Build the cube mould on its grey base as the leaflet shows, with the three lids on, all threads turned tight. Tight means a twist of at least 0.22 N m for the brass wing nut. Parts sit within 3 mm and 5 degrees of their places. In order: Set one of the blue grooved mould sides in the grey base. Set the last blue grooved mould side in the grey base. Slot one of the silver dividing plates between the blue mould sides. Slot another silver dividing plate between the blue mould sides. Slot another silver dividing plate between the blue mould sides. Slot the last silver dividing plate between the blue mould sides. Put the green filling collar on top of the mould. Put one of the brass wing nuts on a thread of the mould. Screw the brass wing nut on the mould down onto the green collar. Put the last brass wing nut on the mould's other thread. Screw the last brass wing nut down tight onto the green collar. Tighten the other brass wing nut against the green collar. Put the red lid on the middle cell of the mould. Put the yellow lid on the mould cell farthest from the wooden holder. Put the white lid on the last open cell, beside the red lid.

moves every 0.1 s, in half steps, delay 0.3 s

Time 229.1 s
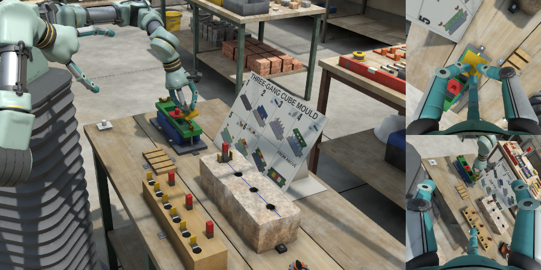C529 R431592510538558572589498454142t500418647i571541647m429541647e404614426 L487665597530595499498500400013t500515645i512493646m488493646e439598660

L451520622480506528500
L461534598483506522500
L473542567488504514500
L485548536494502508500
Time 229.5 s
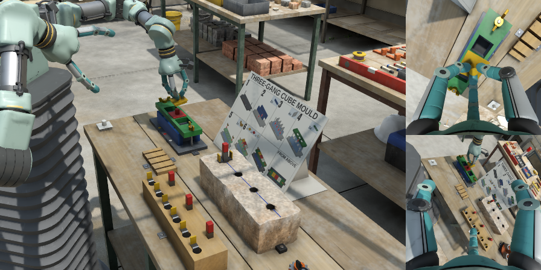C529 R431592510538558572589498454142t500418647i571541647m429541647e404614426 L478665622518598495494496400013t500515645i512493646m488493646e420596676

L491542514
L494526503
L496510499
hold
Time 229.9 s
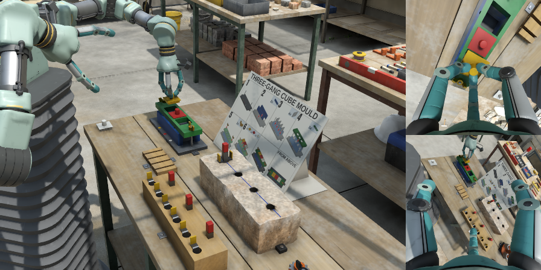C529 R431592510538558572589498454142t500418647i571541647m429541647e404614426 L472672635507599486492487401013t500515645i512493646m488493646e411597681

hold
hold
hold
L499496496499500499500
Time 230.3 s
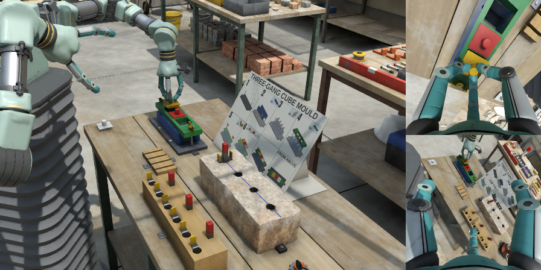C529 R431592510538558572589498454142t500418647i571541647m429541647e404614426 L472675636506599486492487401013t500515645i512493646m488493646e411597681

hold
hold
hold
hold
L499502499500498500500
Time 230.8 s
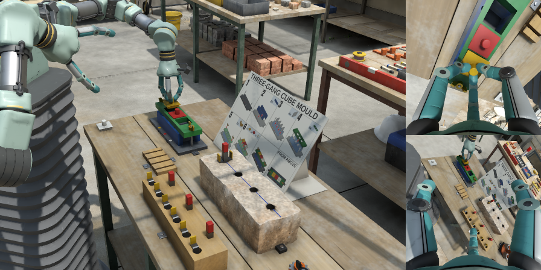C529 R431592510538558572589498454142t500418647i571541647m429541647e404614426 L472675635507599486492486401013t500515645i512493646m488493646e411597681

L499506499501494501500
L499510499
L499512499m517511489
L499512499
L497512497
L497510497
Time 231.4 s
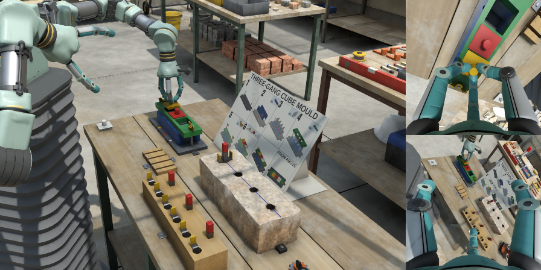C529 R431592510538558572589498454142t500418647i571541647m429541647e404614426 L472677636506599486495486401013t500515645i512493646m488493646e411598681

L497510497
L497510500
L497510500
L499496499
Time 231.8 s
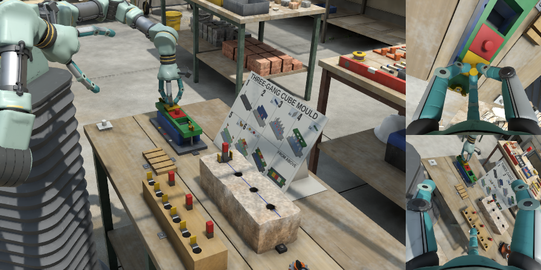C529 R431592510538558572589498454142t500418647i571541647m429541647e404614426 L472679635506599486495487401013t500515645i512493646m488493646e412598680

hold
hold
hold
L496494499
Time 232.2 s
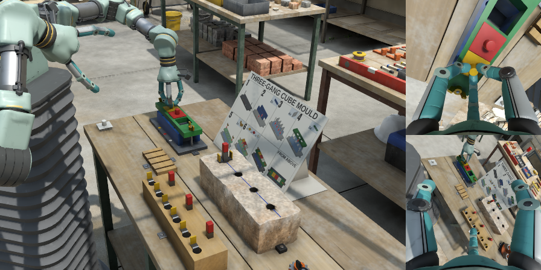C529 R431592510538558572589498454142t500418647i571541647m429541647e404614426 L472681636506599486495487401012t500514645i512493646m488493646e412599680

hold
hold
L497500497
L497504497500498500500
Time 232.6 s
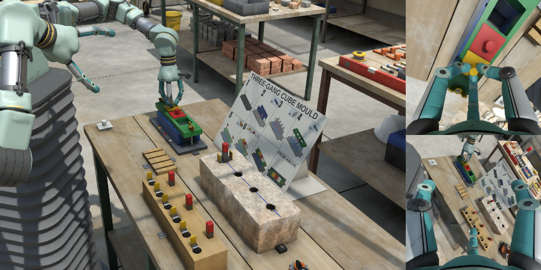C529 R431592510538558572589498454142t500418647i571541647m429541647e404614426 L472680636506599486495487401012t500514645i512493646m488493646e412599680

L497506497
L497506497
L499504499
L499500499
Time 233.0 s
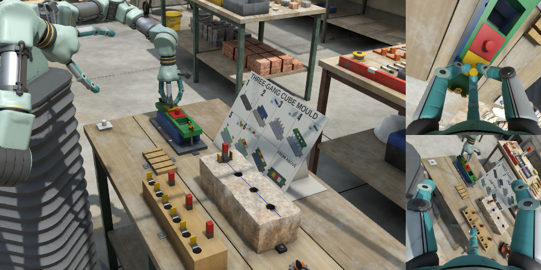C529 R431592510538558572589498454142t500418647i571541647m429541647e404614426 L472680636507599486495487401012t500514645i512493646m488493646e412599680

hold
hold
Lt500491496i488508493m512508493
L499494499t500497499i496502498m504503498
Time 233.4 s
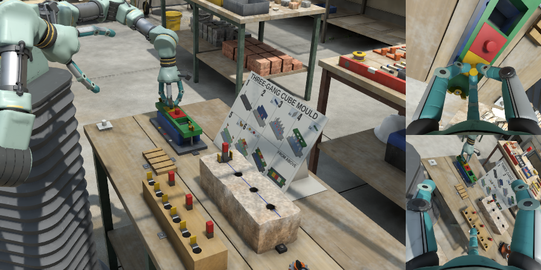C529 R431592510538558572589498454142t500418647i571541647m429541647e404614426 L472681636506599486496487401012t500514645i512493646m488493646e412599680

Lt500501500i501499500m499500500
L499490499t500502500i502499500m498499500
L496476499t500503500i502499500m497498500
L496458499t500504500i504498500m496497500
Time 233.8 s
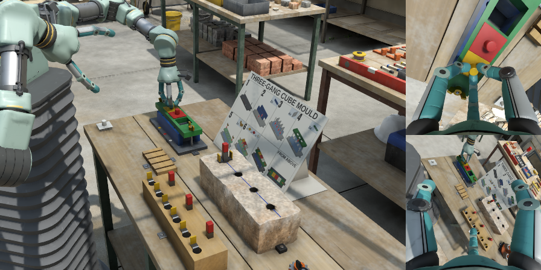C529 R431592510538558572589498454142t500418647i571541647m429541647e404614426 L472681635506599486496487401014t500516646i513493646m488493646e413599680

L493442498t500506500i505497500m494496500
L484436498501500499500i505497500m495497500
L459440498504500499500
L431450497506500497500
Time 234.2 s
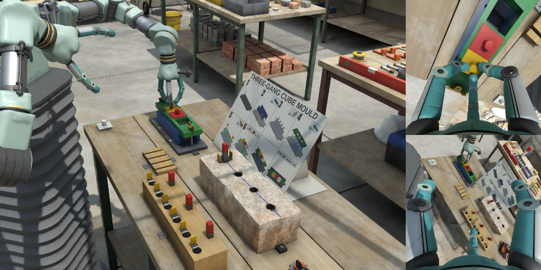C529 R431592510538558572589498454142t500418647i571541647m429541647e404614426 L472677635507599486496487401022t500520646i516491646m484490646e412598680

L395468498508502500500m499500500
L367484497508502506500
L349502498505502514500
L340514498498502521500
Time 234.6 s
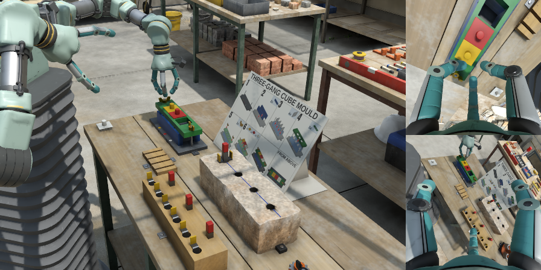C529 R431592510538558572589498454142t500418647i571541647m429541647e404614426 L465668635508599489496489401031t500523646i520489646m480488646e406596683

L339526500491504522500e409488521
L342536500487504521500e399488519
L347546500481502521500
L356554500476502521500
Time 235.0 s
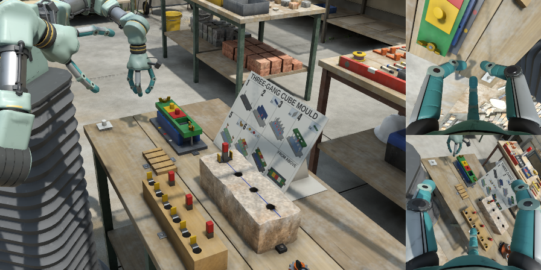C529 R431592510538558572589498454142t500418647i571541647m429541647e404614426 L440669635500600491495491401031t500523646i520488646m480488646e392593687

L380562502476502521500
L408566502480502517500
L445566500e504508501
L472558499e520516500
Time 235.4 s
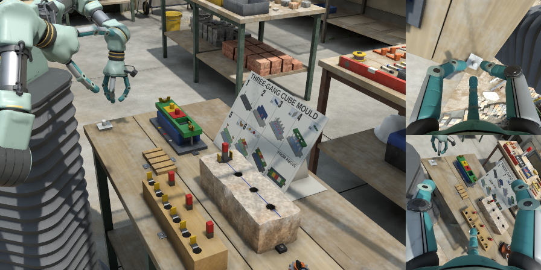C529 R431592510538558572589498454142t500418647i571541647m429541647e404614426 L415677635488597480495479402031t500523646i520488646m479488646e375591690

L490540498499500501500
L496520499
hold
hold
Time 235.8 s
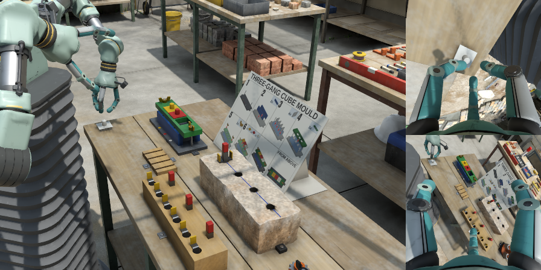C529 R431592510538558572589498454142t500418647i571541647m429541647e404614426 L405688635482595473496472404031t500523646i520488646m479488646e373591690

L499498499
hold
hold
hold
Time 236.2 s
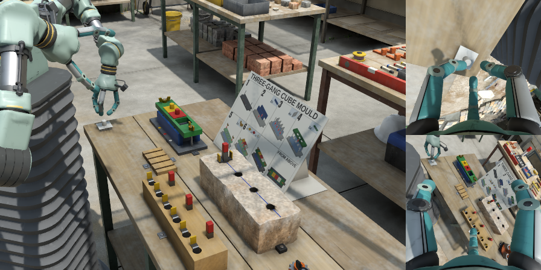C529 R431592510538558572589498454142t500418647i571541647m429541647e404614426 L405690635482595473496472404031t500523646i520488646m479488646e374592690

hold
L497506500
L499516501
L499526501
L500532503
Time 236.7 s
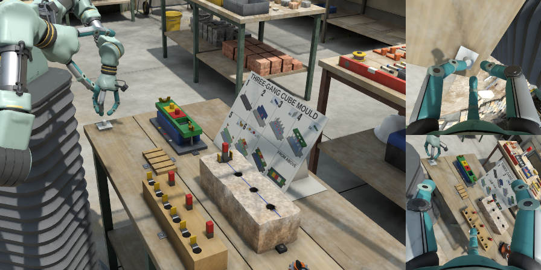C529 R431592510538558572589498454142t500418647i571541647m429541647e404614426 L405690635482595473496472404031t500523646i520488646m479488646e375592690

L499532501
L497532500
L497526500
L496520499
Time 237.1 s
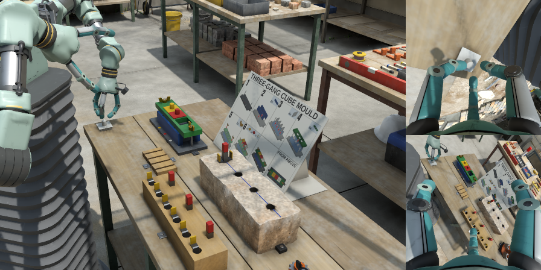C529 R431592510538558572589498454142t500418647i571541647m429541647e404614426 L405694636482594473496472404031t500523646i520488646m479488646e378593690

L499512499
L499504499
hold
Lt500501501i501499501
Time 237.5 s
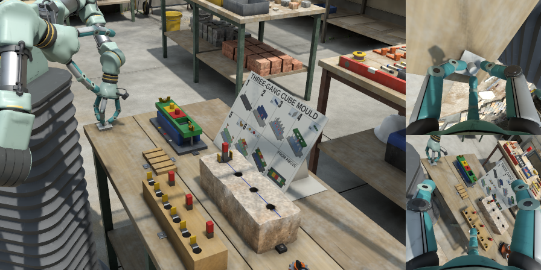C529 R431592510538558572589498454142t500418647i571541647m429541647e404614426 L405699636482594473496472404031t500523646i520488646m479488646e382594689

hold
Lt500497500i498501500m503502500
Lt500495500i496502500m504502500
Lt500495500m504502500
Lt500495500i496502500m504502500
Lt500495500i496502500m504502500
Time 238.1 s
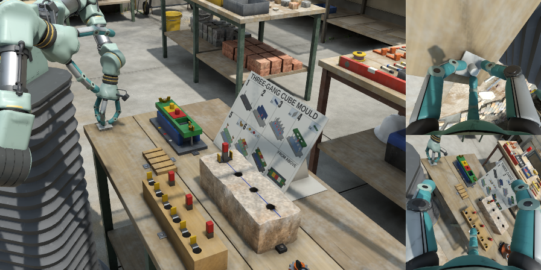C529 R431592510538558572589498454142t500418647i571541647m429541647e404614426 L405700636482595473496472404031t500524647i520489646m480488646e383595689

Lt500495500i496502500m504503500
Lt500495500i496502500m504503500
Lt500501500i496502500m500501500
Lt500496498i496503498m505503497
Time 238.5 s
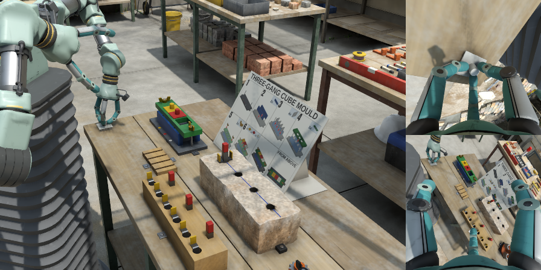C529 R431592510538558572589498454142t500418647i571541647m429541647e404614426 L405700636482595473496472404019t500517647i515491646m485491647e383595689

Lt500490495i489506494m512507493
L499496499t500488494i488507492m515508492
L499480499
L500460497501502499500m513508493
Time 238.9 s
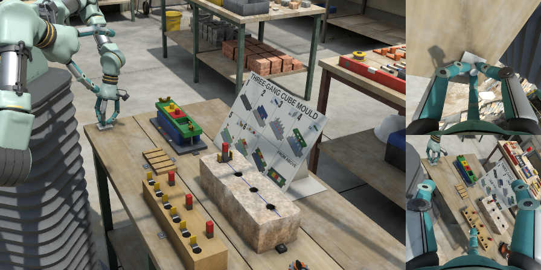C529 R431592510538558572589498454142t500418647i571541647m429541647e404614426 L405700636482595473496472404016t500516647i513492647m486492647e383595689

L513440493504500496500
L531430486510500493500
L564426474520500486500
L591424465529500481500t500489494i487508492m515509491
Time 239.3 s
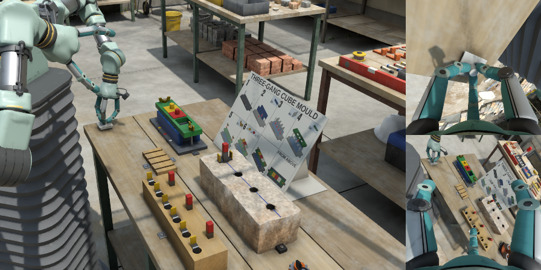C529 R431592510538558572589498454142t500418647i571541647m429541647e404614426 L406698636482595473496472404013t500514646i512493646m487492646e381594689

L615426456536500477500t500487494i485509491m517510490
L628430452537500475500t500486493i483510489m518511488
L637436449527500479500
L640442449517500483500
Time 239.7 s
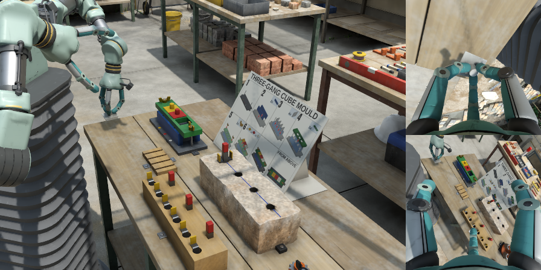C529 R431592510538558572589498454142t500418647i571541647m429541647e404614426 L414686633488598482494481402013t500514646i512493646m487492646e382593689

L640448452509498483500
L640452452502500482500
L641460453490500490500t500489495i486508492m515510491
L642468455476502504500t500490495i487507493m513509492e584494452
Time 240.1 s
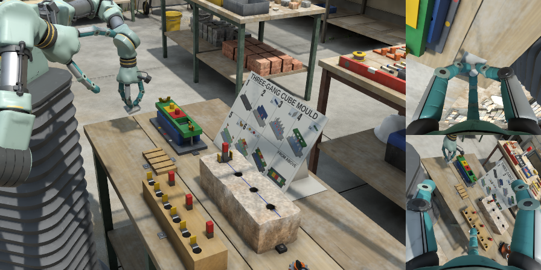C529 R432592510538558572589498454142t500418647i571541647m429541647e404614426 L438676626500600499493499400013t500513646i512493646m487492646e403597684

L639480457468502522500t500491496i488506494m512508493e589500442
L629490462468502533500e599500430
L607504467474502531500t500490495i487507493m514509492
L581520475483500522500
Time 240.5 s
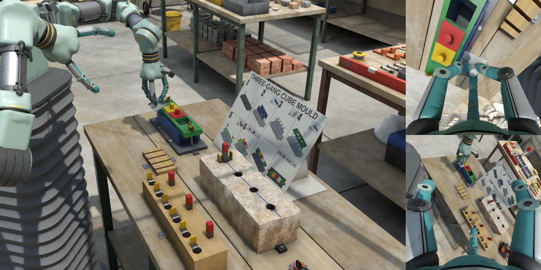C529 R431592510538558572589498454142t500418647i571541647m429541647e404614426 L462669618506600496493496400013t500514646i512493646m487492646e418598677

L547530485491500511500
L521536493
L501530499499500501500i488506493m513508493
L497516500
